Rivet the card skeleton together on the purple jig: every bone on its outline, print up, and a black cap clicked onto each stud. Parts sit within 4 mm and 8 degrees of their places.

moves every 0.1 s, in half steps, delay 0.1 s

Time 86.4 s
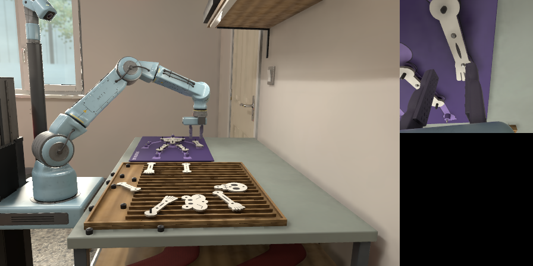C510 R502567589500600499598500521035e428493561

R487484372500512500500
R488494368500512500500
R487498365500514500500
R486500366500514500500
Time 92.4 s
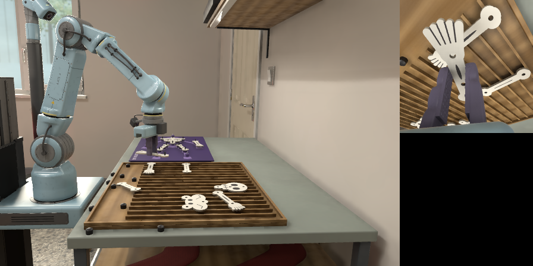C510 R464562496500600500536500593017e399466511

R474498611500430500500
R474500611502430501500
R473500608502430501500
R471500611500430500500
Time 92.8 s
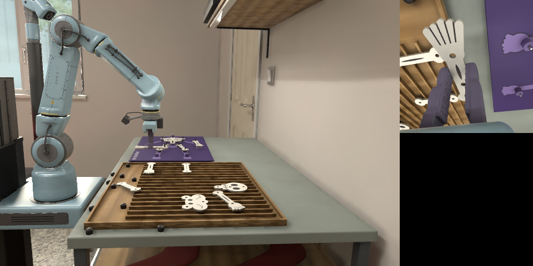C510 R458562520500600500484500599017e392464515

R471500614501430498500
R473500615500430500500
R472500617502430501500
R471500621502430501500
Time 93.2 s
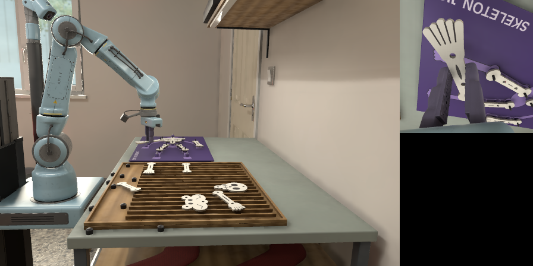C510 R452562545500600499436501576017e389464519

R471500624500432500500
R471504624500434500500
R471510624502434501500
R473520608502444501500
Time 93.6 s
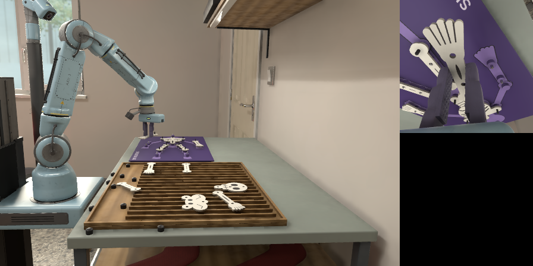C510 R445563572500600499406500534017e393465525

R480530583501458498500
R488534549501474498500
R496532522502486501500
R501520506
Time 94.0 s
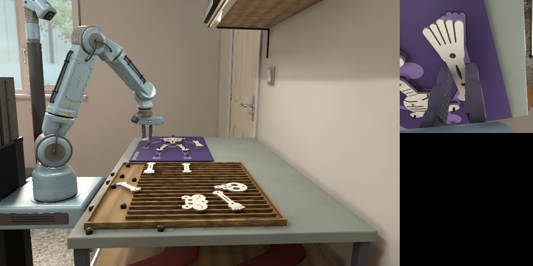C510 R441569587500600500400500507017e401469534

hold
hold
hold
R500500500
R499504502
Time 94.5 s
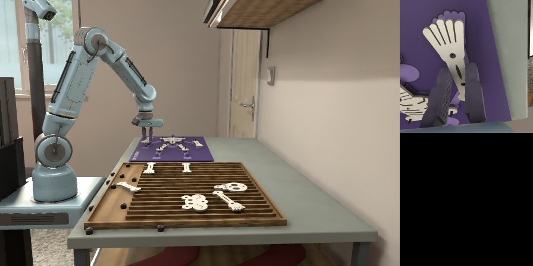C510 R441571588500600500400500506017e403469535

R499510502502500501500
R500512500
R500512500
R500510500
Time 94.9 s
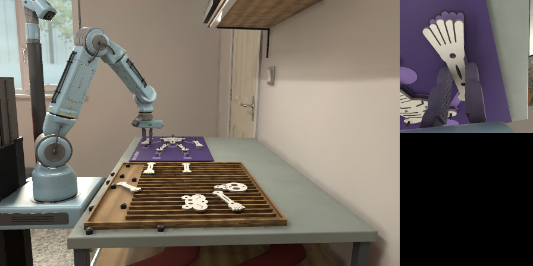C510 R441572588499600501400499506017e404470536

R500510500
R500508500
R500506500
hold
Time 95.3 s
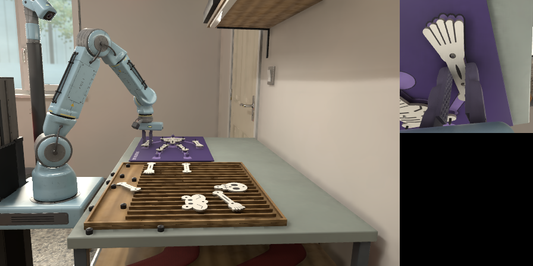C510 R441574588499600501400499506017e405470536

hold
R500500500500500500516
hold
hold
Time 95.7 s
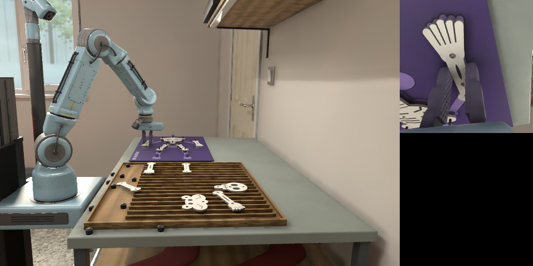C510 R441575588499600501400499506019e405470536

hold
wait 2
R498500499
R497498500
R497492500
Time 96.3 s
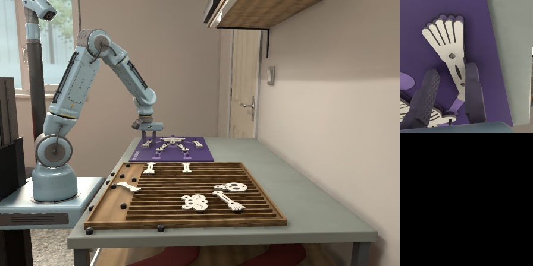C510 R441575588499600501400499506033e405470536

R497478500
R500464490
R505454474
R512454444500498500500
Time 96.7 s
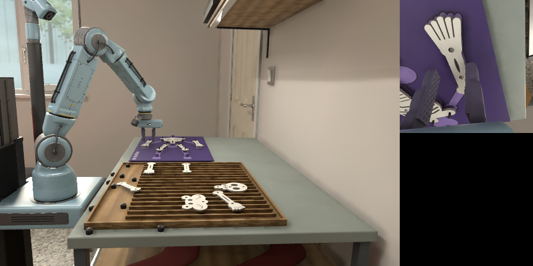C510 R440570587499600501400499506033e402469534

R518464411500496500500
R520478387500496500500
R522490379500494500500
R522496379500494500500
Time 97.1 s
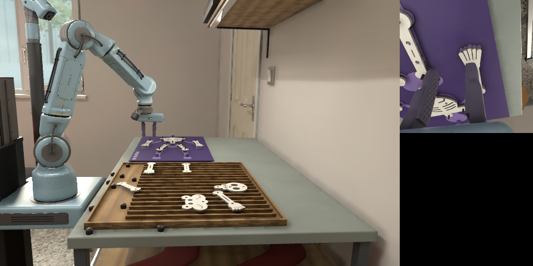C510 R444562570500600501400500504033e393465525

R524500380497494500500
R522500379497494500500
R523500377498494499500
R524500380500494500500
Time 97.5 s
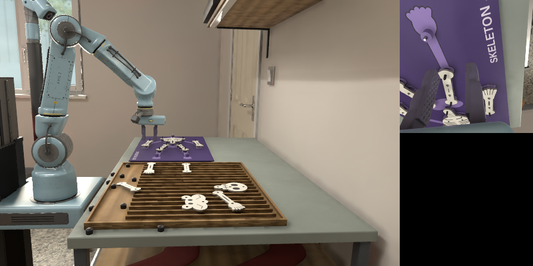C510 R449562543499600501400499499033e387463518

R524500380500494500500
R525500378498496499500
R523500377498496499500
R524500383500494500500
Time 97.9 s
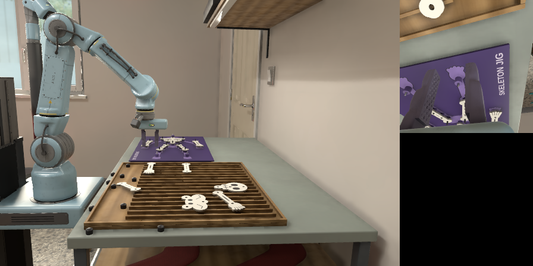C510 R454562517500600501400500496033e387463514

R521500390
R517502408498496499500
R512504434
R509504459
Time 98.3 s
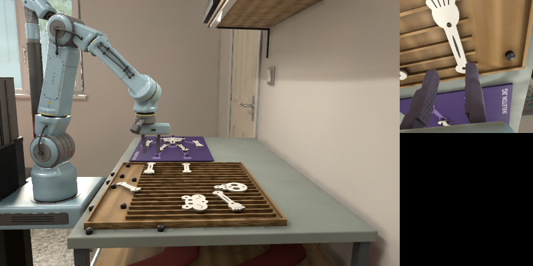C510 R459562493500600501400500492033e393465509

R503502482
hold
hold
hold
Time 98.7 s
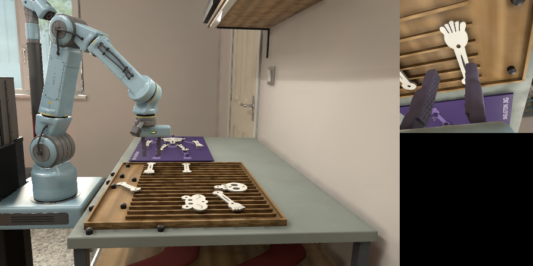C510 R460563488500600501400500492033e395465508

hold
R500500503
hold
hold
hold
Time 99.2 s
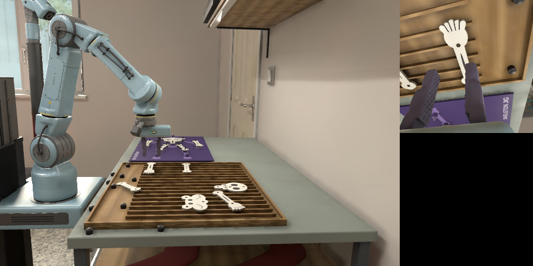C510 R460563488500600500400500492033e395465508

R500516513500500500494
R498532526
R498540526
R497538518
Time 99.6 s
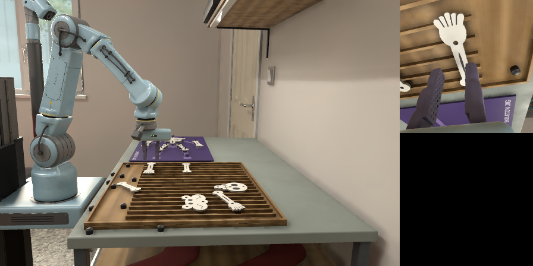C510 R460567492500600500400500492027e397465508

R499532512
R500524507
R499518502
R500512500
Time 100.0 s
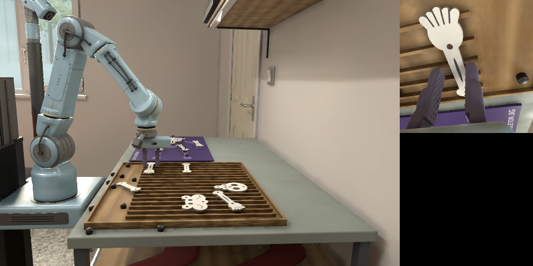C510 R460573494500600500400500492027e400466508

R500506500
hold
hold
R500500500499500502485
hold
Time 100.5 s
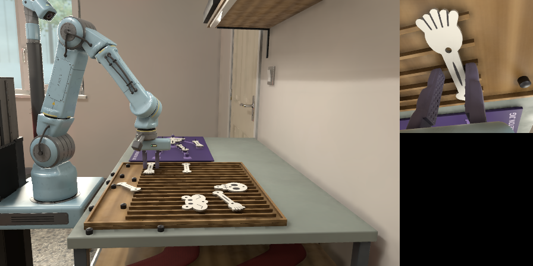C510 R460575494500600500400500492027e402467508

R500500500500500500500
hold
hold
hold
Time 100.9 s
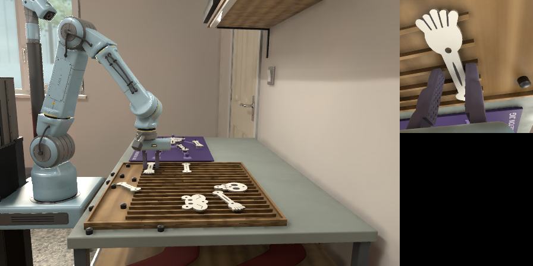C510 R460575494500600500400500492027e402467508

hold
hold
R500498500
R500486500500500500496
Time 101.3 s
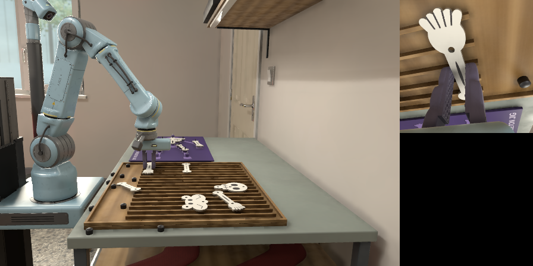C510 R460575494500600500400500492015e402467508

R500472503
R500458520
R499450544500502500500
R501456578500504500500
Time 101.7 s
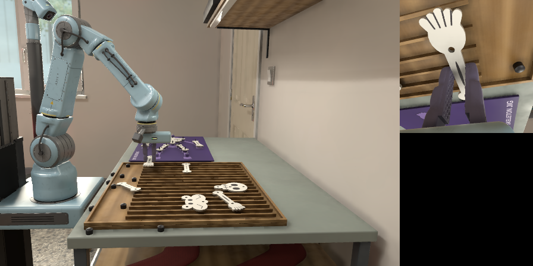C510 R460568497500600500400500492015e398466509

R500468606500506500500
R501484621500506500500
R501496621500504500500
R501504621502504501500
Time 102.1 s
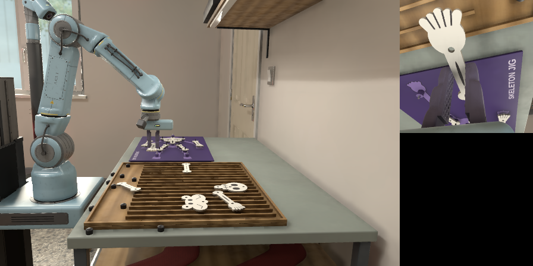C510 R459562520500600500400500496016e392464514

R500510618502506501500
R499520600
R499528577500504500500
R500530543
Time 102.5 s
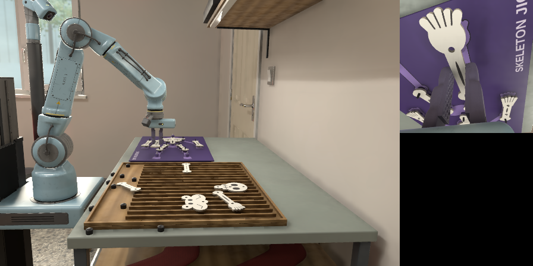C510 R459565543500600500400500499015e396465519

R501528521
R501518506
hold
hold
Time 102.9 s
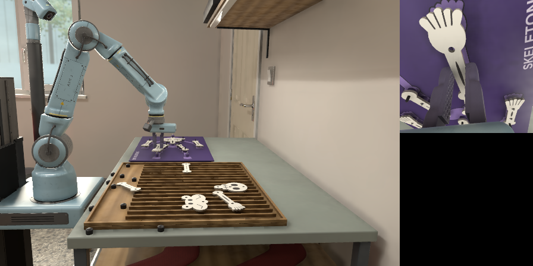C510 R459570547500600500400500500015e401467521

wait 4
R500500497
hold
hold
hold
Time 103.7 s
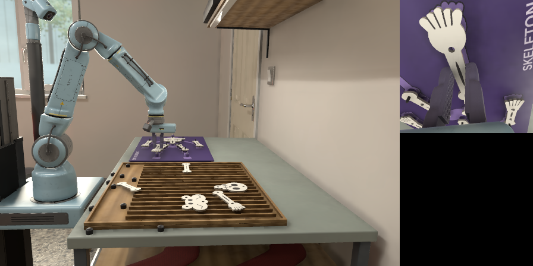C510 R459570547500600500400500500015e401467521

R500502500
R500506500
R500510500
R500512500
R500512500
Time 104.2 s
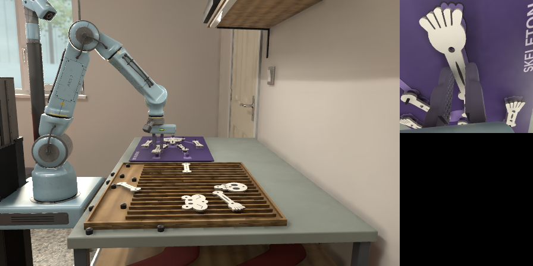C510 R459571547500600500400500500015e402467522

R500510500
R500510500
hold
R500504500
